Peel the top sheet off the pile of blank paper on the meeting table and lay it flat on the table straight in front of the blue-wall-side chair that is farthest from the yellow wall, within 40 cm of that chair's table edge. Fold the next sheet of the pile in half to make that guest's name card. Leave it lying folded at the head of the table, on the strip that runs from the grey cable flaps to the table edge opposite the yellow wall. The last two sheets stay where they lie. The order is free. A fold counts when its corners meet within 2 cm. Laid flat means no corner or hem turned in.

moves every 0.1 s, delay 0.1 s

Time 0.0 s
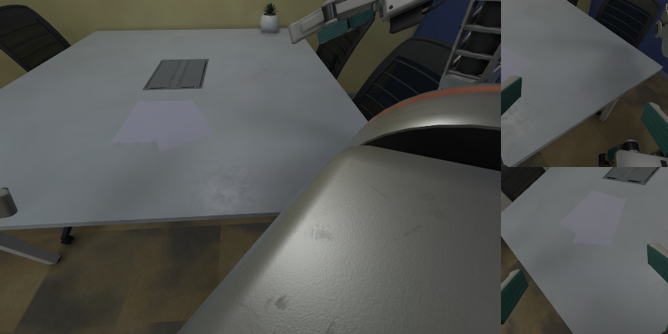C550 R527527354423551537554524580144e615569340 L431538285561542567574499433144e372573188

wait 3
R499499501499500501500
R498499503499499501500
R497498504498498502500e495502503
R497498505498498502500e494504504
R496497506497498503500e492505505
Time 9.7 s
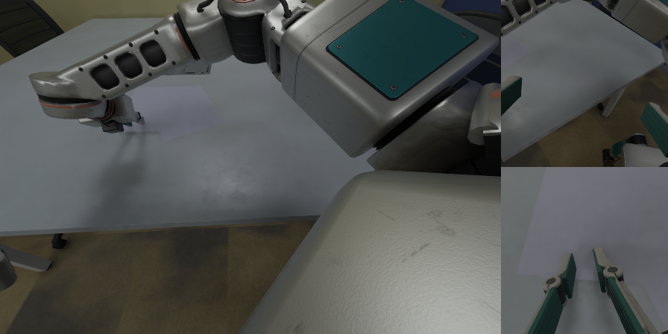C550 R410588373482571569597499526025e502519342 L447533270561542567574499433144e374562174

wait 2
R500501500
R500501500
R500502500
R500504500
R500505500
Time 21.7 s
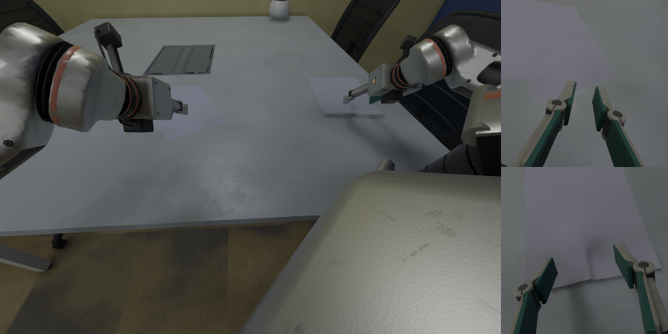C550 R592580393502573568600500496076e648550289 L456563351504561579600499496025e401545234

R485451504 L501506515e512489510
R485455504
R488464503
R492475502e495491517
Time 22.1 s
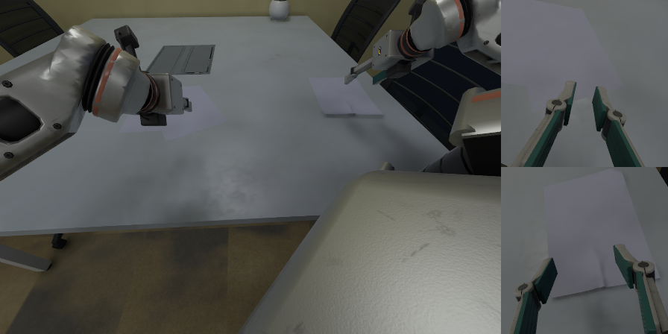C550 R587564395502573568600501497076e647544297 L456565356499562579600500501025e406540239

R495486501
hold
hold
hold
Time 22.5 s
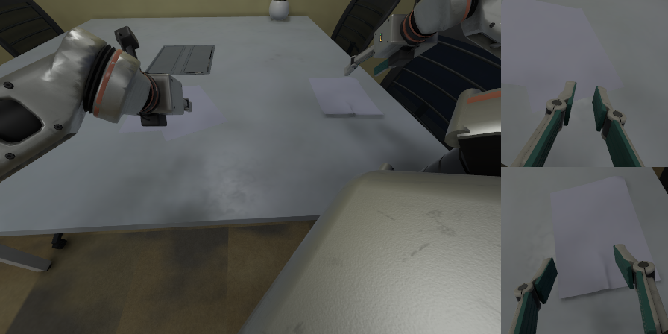C550 R585559395502573568600501497076e646542302 L456565356499561579600500501025e406540239

hold
hold
L500505505e502496502
L501511511e505495505
L501522522501499500500e512502510
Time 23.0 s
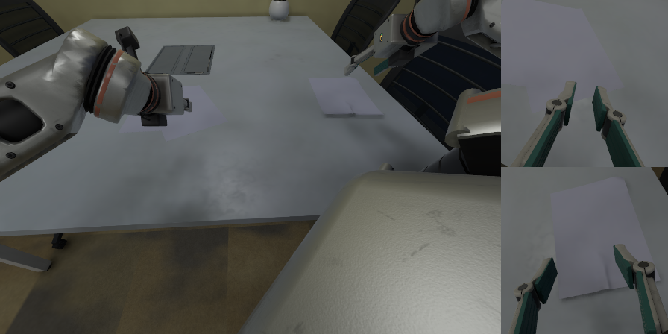C550 R585559395502573568600500497076e646542302 L456566357499561579600500501025e406540239

L502531531502499500500e519506514
L502539536502499500500e524514516
L502541535503499500500e527525516
L502540528e524531512
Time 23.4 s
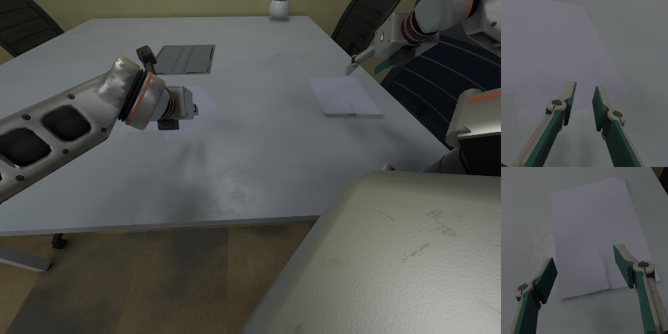C550 R585559395502573568600500497076e646541302 L457576367498560580600500502025e412541243

L501536519e519533507
L500530510e512527503
L500525504e506521500
L500518501e503514499
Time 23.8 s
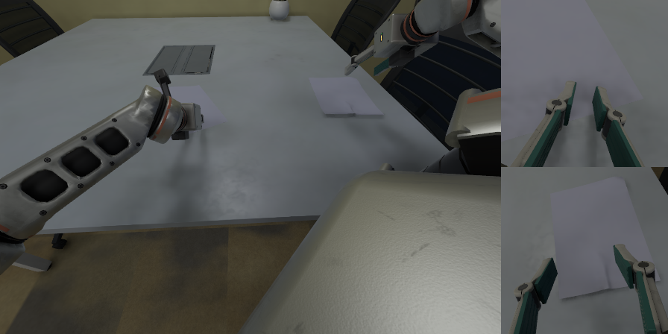C550 R585559395502573568600500497076e646542302 L457588373498559581600500503025e419551246

L500513500
L499507499500502500500
L498503497500504500500e492497496
L494503494499509500500e483491492
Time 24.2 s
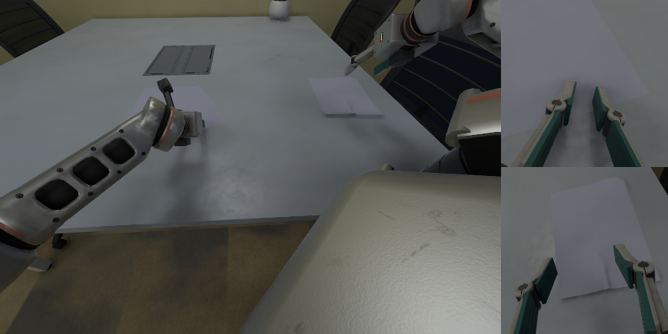C550 R585559395502573568600501497076e646542302 L457591373499559581600500501025e418554245

L491503491498514501500
L488503488497518501500
L487503486497521500500
L487503486498521500500
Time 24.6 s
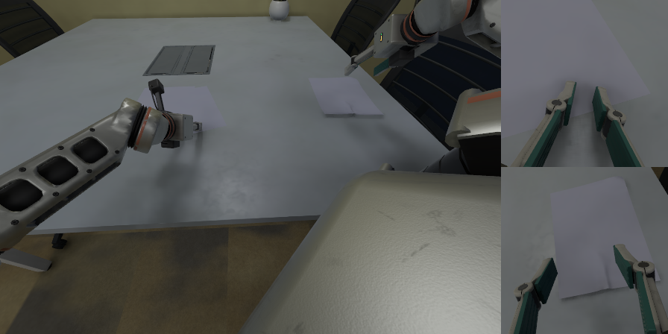C550 R585559395502573568600500497076e646542302 L454591370511560579599500486025e413552243

R500500501 L487503488498520500500
L490502490498515500500
L493502493499511500500
L496499496
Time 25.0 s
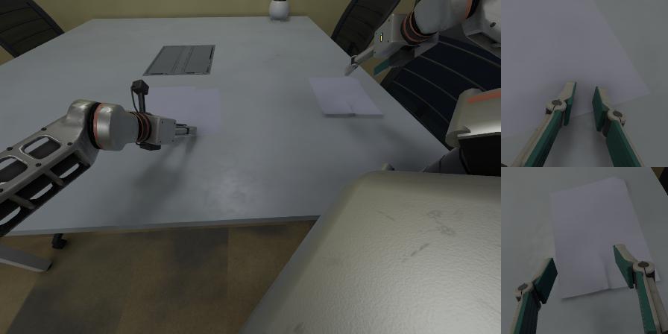C550 R585559395502573568600500497076e646542302 L451591367527561575594500466025e407552238

L498496498
L499491499499498501500
L500486499499494501500
L501486499499489500500
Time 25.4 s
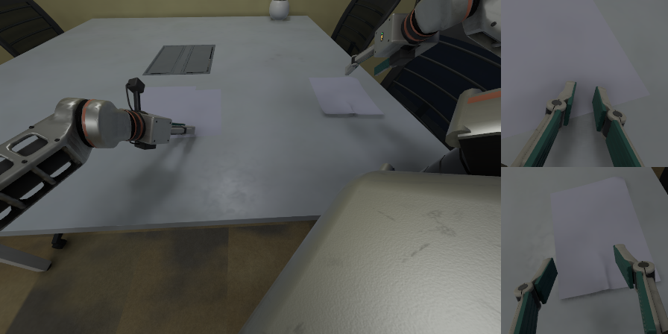C550 R586559395502573568600500497076e646541302 L450589366528561574593500464025e406551237

L501489498499484500500
L501491499500480500500
L502492499500478500500
L502493499500478500500
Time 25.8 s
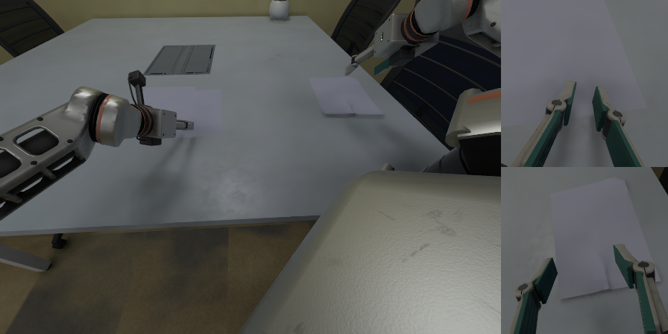C550 R586559395502573568600500497076e646541302 L450586365514562577598500482025e406547238

L501494499500479500500
L501496498501483500500
L500496499501488500500
hold
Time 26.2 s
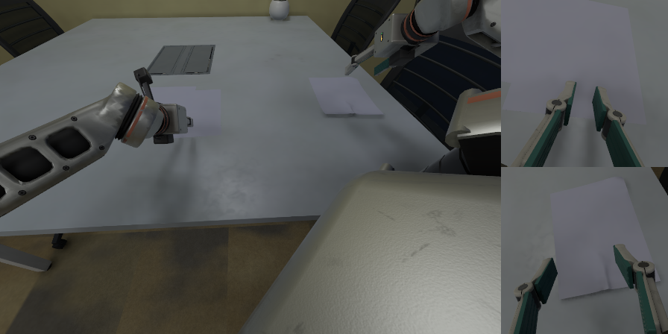C550 R585559395502573568600501497076e646541302 L451584365497562579600500504025e409543241

L500500500500497500500
hold
hold
hold
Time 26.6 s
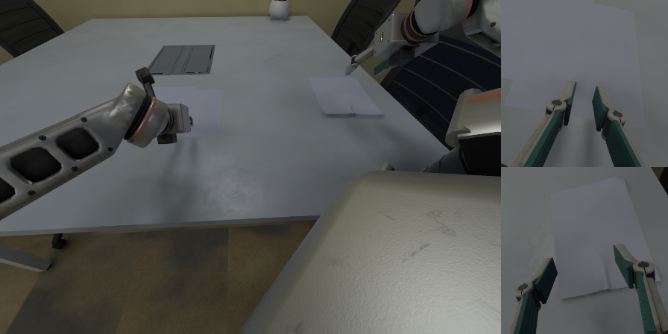C550 R586559395502573568600500497076e646541302 L451583365494561579600500508025e410542242

L500502500
L500505500
L500510500
L501514500e502504501
L501517500
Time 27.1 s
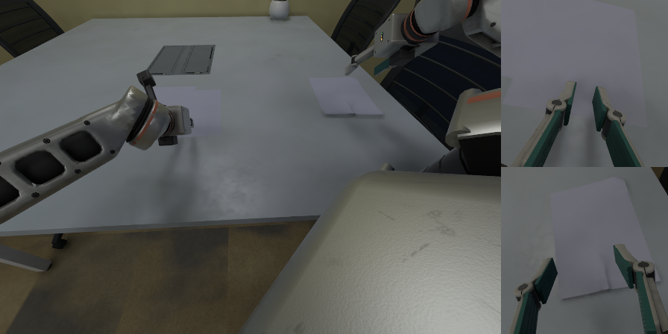C550 R586559395502573568600501497076e646541302 L451585365494561579600500508025e410543242

L501516500
L500514500
L500510500
L500506500
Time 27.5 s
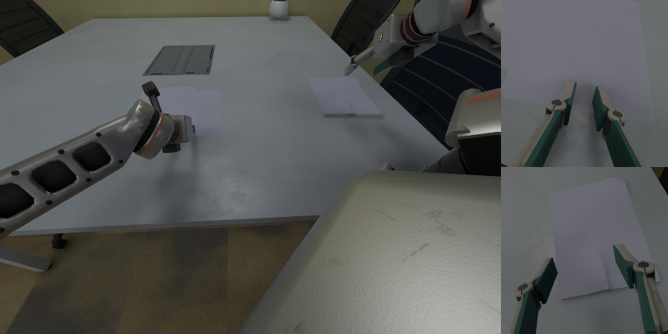C550 R585559395502573568600500497076e646542302 L451591365494561579600500508025e411546242

L501504500500500500493
hold
L500503501499500500490
L500503500499500500492
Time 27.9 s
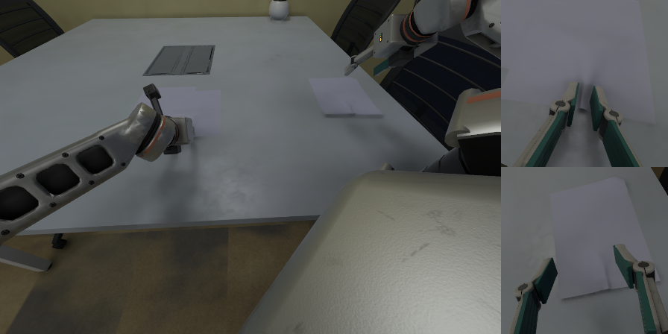C550 R585559395502573568600500497076e646542302 L451592365494561579600500508016e411547242

L500503500499500500493
L500503500500500500495
hold
L500502500
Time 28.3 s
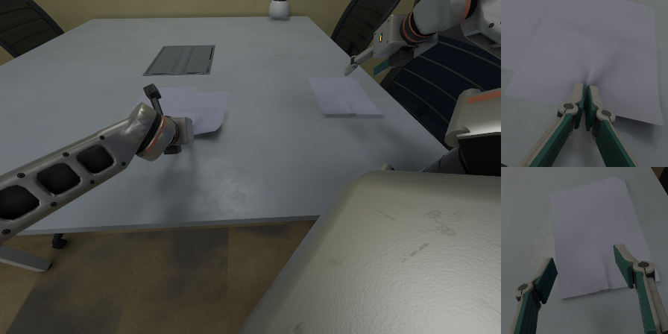C550 R585559395502573568600500497076e646542302 L451592365494561579600500508004e411547242

hold
L500502499499500500500
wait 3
L500497500
L500491500
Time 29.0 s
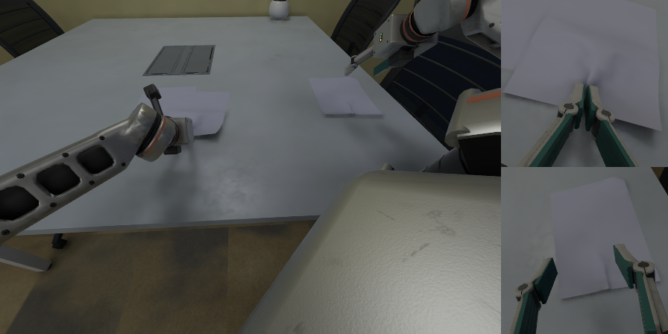C550 R585559395502573568600500497076e646542302 L451592365493561579600500508003e411546242

L500479500
L501467499500500500495
L501457496
L501450492
